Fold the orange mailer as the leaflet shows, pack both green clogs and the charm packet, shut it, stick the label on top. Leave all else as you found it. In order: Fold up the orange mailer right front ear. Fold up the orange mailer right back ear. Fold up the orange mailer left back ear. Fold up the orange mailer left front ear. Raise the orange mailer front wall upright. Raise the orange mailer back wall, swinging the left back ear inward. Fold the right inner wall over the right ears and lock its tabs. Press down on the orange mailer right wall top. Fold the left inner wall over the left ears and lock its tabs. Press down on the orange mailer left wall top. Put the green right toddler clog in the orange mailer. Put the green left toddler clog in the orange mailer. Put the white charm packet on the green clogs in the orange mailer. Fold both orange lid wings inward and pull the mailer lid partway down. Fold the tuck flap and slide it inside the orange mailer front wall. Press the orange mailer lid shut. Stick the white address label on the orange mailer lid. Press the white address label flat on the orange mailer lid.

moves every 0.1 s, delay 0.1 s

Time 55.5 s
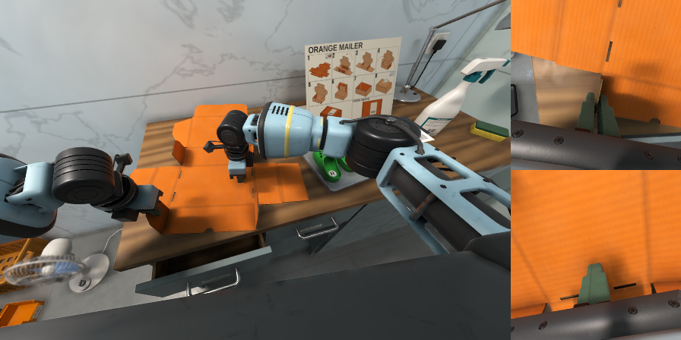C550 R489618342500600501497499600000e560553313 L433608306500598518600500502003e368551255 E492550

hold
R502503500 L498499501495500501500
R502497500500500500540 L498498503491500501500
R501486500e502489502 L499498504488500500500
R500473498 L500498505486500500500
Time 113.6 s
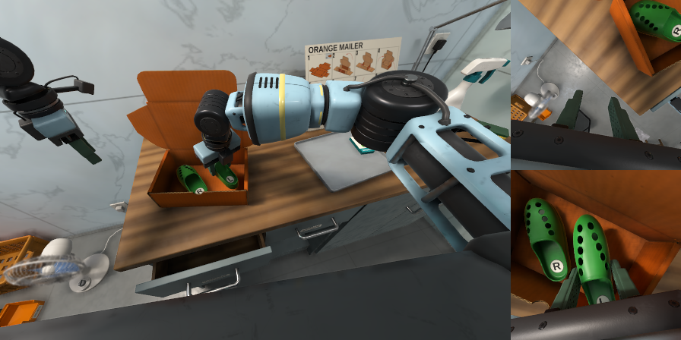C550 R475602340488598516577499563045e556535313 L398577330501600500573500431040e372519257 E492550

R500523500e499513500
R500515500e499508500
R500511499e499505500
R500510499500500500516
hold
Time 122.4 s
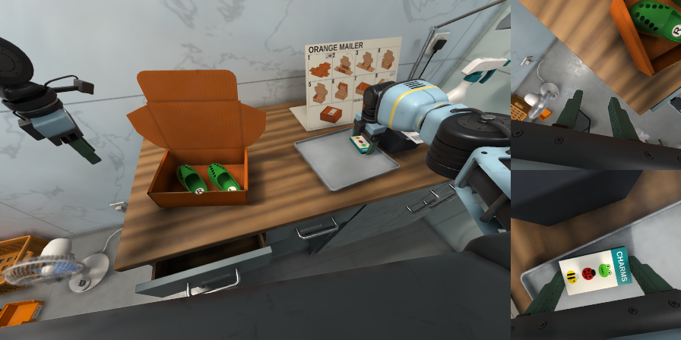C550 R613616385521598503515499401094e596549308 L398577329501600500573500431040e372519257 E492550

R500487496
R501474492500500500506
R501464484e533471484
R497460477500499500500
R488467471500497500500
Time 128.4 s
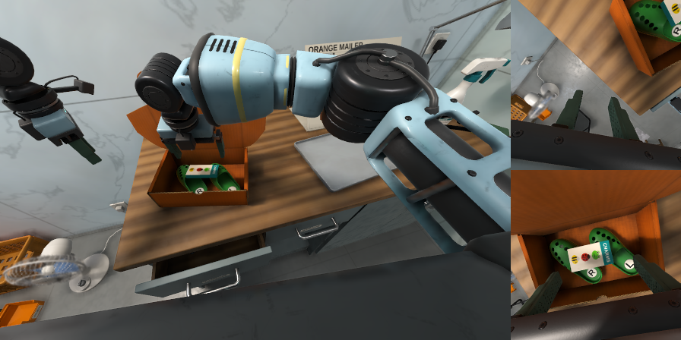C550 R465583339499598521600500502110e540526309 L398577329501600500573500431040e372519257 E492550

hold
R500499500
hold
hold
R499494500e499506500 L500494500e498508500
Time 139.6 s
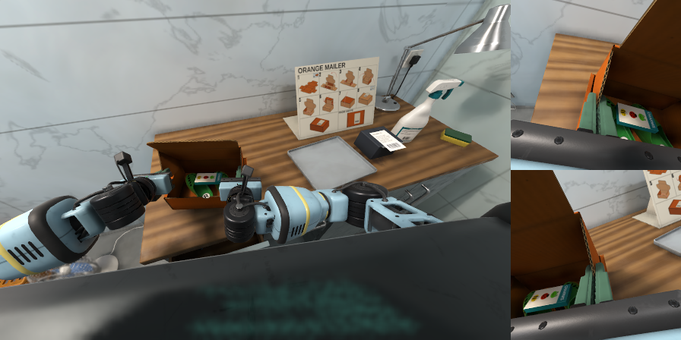C550 R492606345497526596600501503003e569594304 L429607341495550586600499507002e369577251 E492550

R502510496510498499500 L498509496509501502500
R501506498505499500500 L499504498504501501500
L500501500501500500500
hold
hold
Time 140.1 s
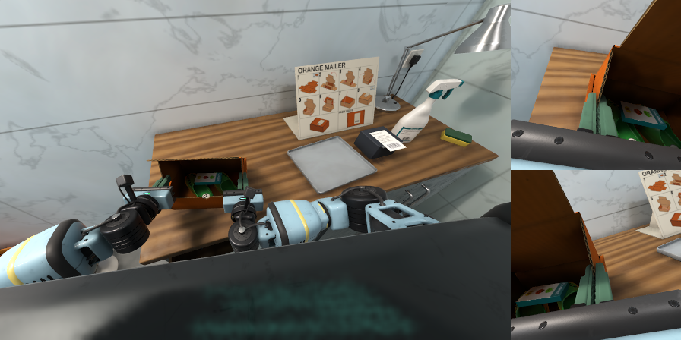C550 R492611343495511599600499506003e570596302 L429612339496536593600501504002e368580245 E492550

L498500500500500500516
L497499498
L498496487
L499492476500501500540
L492481478498504502540
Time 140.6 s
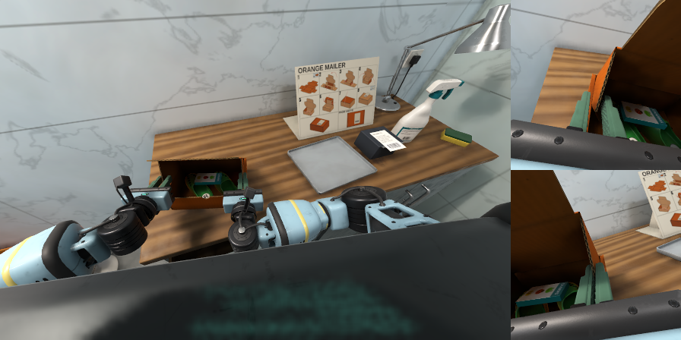C550 R492611342495511599600499505003e570596302 L428611336496536593600501504018e367579243 E492550

L482471486496507505540
L476471494495510508531
L475475500494513510500
L478476502493514511500
L482474503493514511500
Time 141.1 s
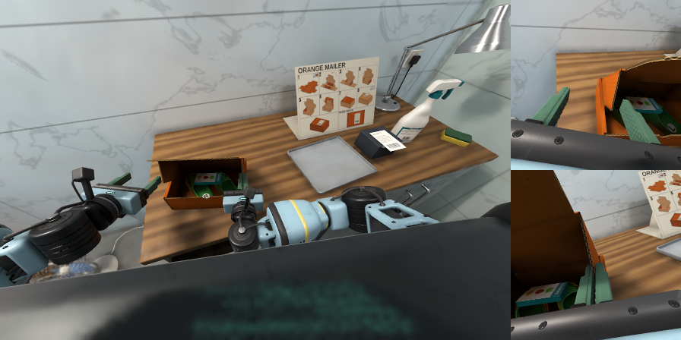C550 R492611343495511599600499505003e570596302 L418598330505543590599512489078e358560231 E492550

L490470507493513510500
L498466511493513510500
L503463516493514510500
L506461521493514510500
L509463522493514510500e505496536
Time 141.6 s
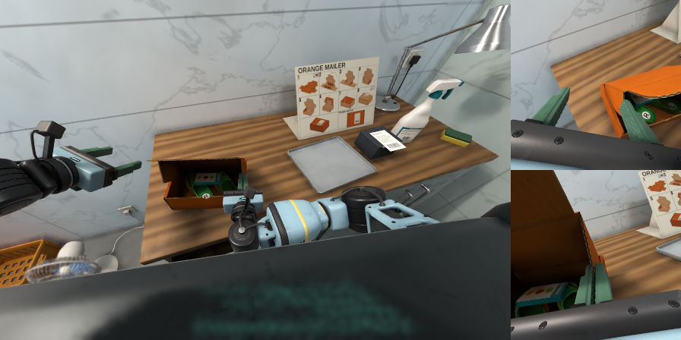C550 R492611343495511599600499506003e570596302 L414580335518556581588527462078e356550230 E492550

L510470519493514511500
L512481513493514511500
L514492507492514510500
L517498503492513510500
L521501501493513510500
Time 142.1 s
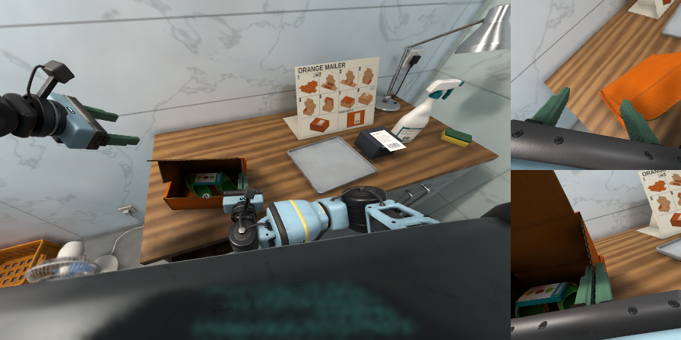C550 R492611342495511599600499506003e570596302 L420566344525571566568535436078e360548249 E492550

L525503500494513510500
L528502500494513511500
L531502501493513511500
L534502501493513510500
L538501501493514510500
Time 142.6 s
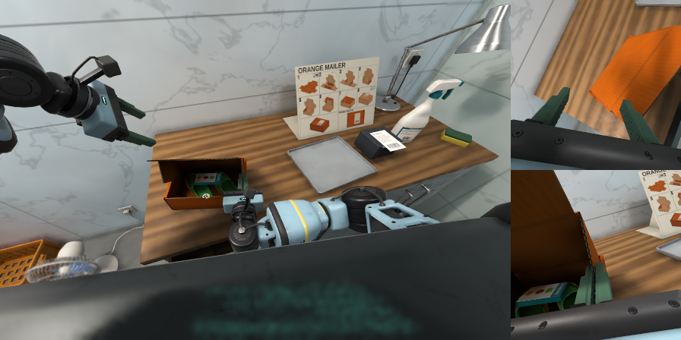C550 R492611342495511599600499506003e570596302 L434567344524583549542537417078e369546266 E492550

L542501501493514510500e530488537
L547502501494512509500e534487537
L550501501495510507500
L551504501497506504500
L551507501499503502500
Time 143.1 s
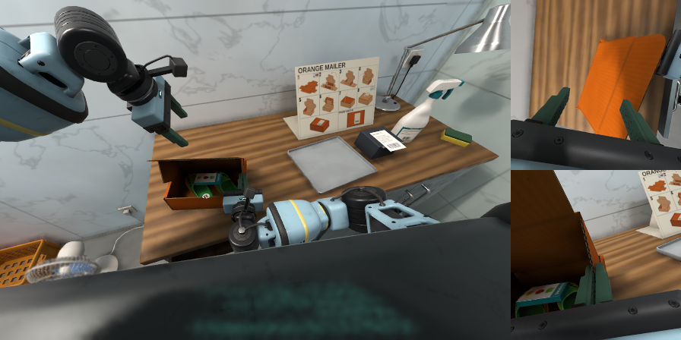C550 R492611342495511599600499506003e570596302 L458568344519592533514531406078e386540286 E492550

L547517500
L541524498
L525520494
L509513491
L500512490
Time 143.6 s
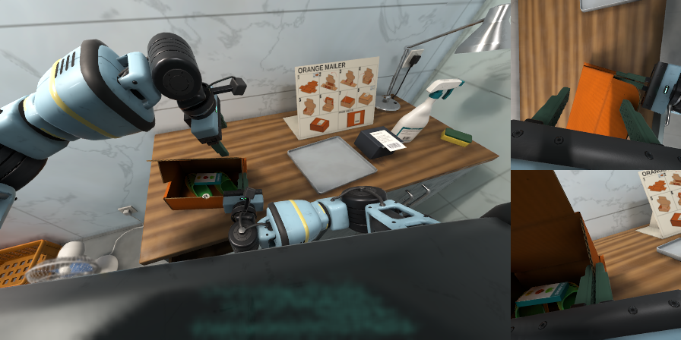C550 R492611342495511599600499506003e570596302 L481576343518593532511530405078e402543297 E492550

L500516490
L505520490
L509522491e503508501
L508522495
L504522500
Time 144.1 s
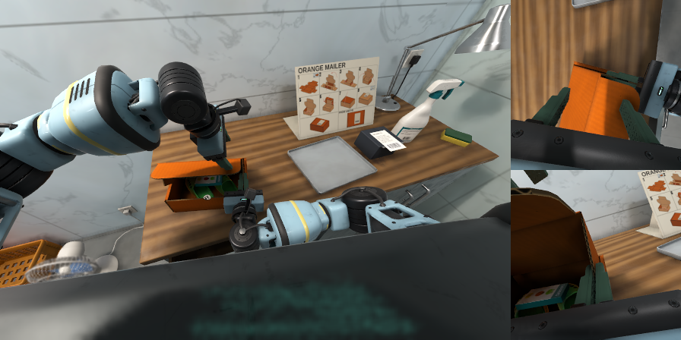C550 R493611342494510599600500506003e571596302 L483585338518593532511530405077e402547296 E492550

L501521503
L500519505
L496519506
L492519506
L493516508
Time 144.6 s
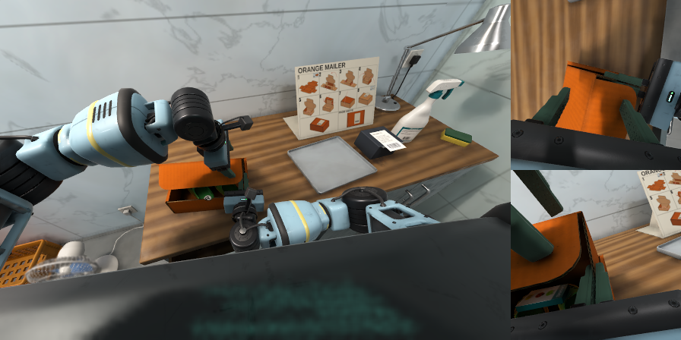C550 R493611342494510599600500506003e571596302 L483595340518593532511530405077e401553296 E492550

R500499501 L496513508
L499504501
L500495493
L504486491
L508482493
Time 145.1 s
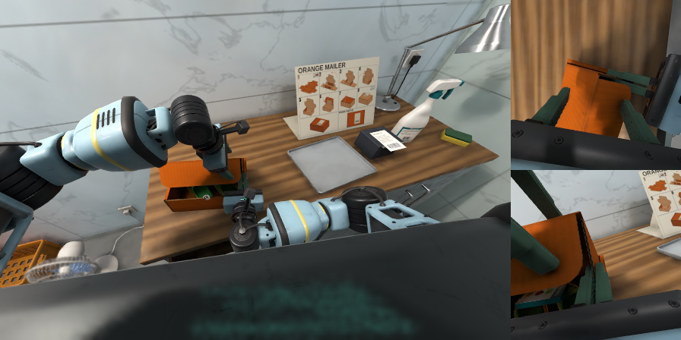C550 R492611342494511599600499506003e570596302 L481597340518593532511530405078e400554295 E492550

L507482496
R500501499501500500500 L503485497
L500492498
hold
hold
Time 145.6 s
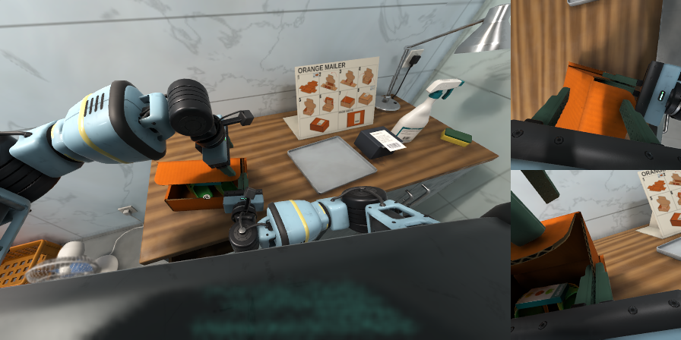C550 R493611342495511599600499505003e570596302 L484589338518593532511530405078e402550296 E492550

R500500500
R500500500500500500516
R501500500
R502500499
R503499489e503507494
R503497478e503515486 L500500500
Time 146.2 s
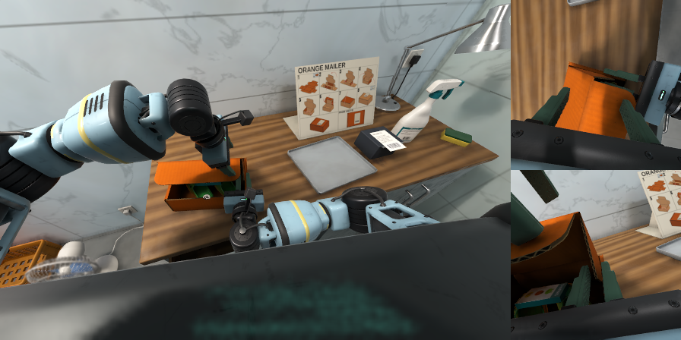C550 R493611342495511599600499505019e571596302 L484589338518593532511530405078e402550296 E492550

R502497473e502521480
R505497474e505523475
R520498483e521522472
R534499495500500500540e538512477 L500500500
R535501503496497499540
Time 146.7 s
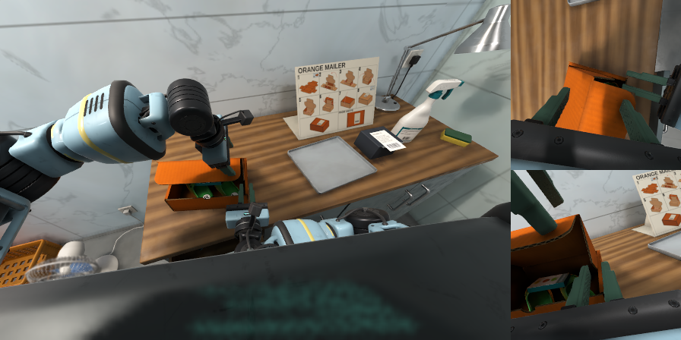C550 R498609330495511599600499505019e576607291 L484589338518593532511530405078e402550296 E492550

R528502508491494498540
R519505510487493498540
R512506511486492498540
R508505511486492497540
R506505513486492497529e520479510
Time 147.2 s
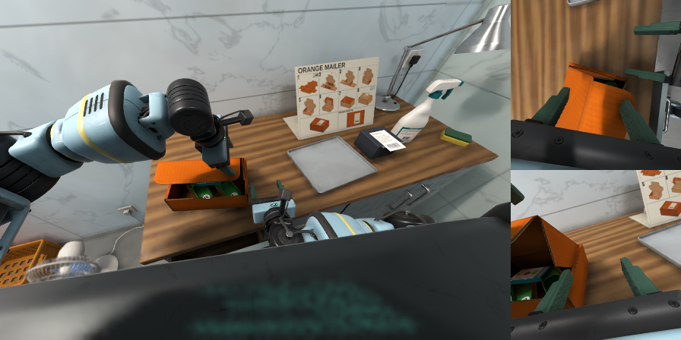C550 R511611334485529595599498516081e596601289 L484589338518593532511530405078e402550296 E492550

R504506518486491498500e519477511
R502507524488492498500e515478511
R496508528492496499500e502486511
R489508530e490495511
R488507524
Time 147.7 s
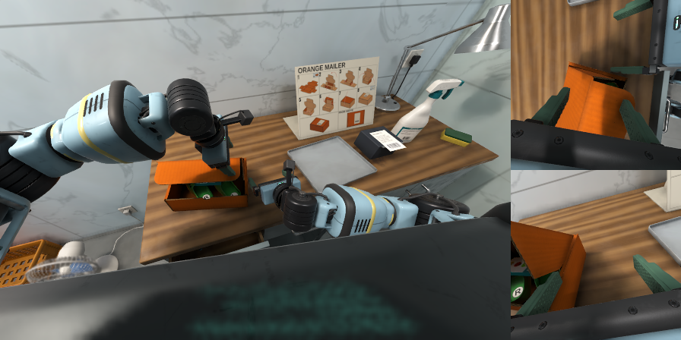C550 R512615345474550583596500529110e603591294 L484589338518593532511530405078e402550296 E492550

R490506516
R495505508
R499507502
R500507500500499499500
R500504500
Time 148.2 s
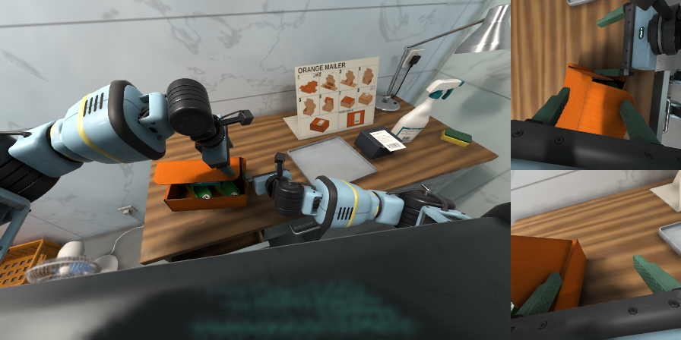C550 R509618353474550583596500529110e599592296 L484589338518593532511530405078e402550296 E492550

R500504499
R500504499
hold
hold
R500506499 L499502500500499500500
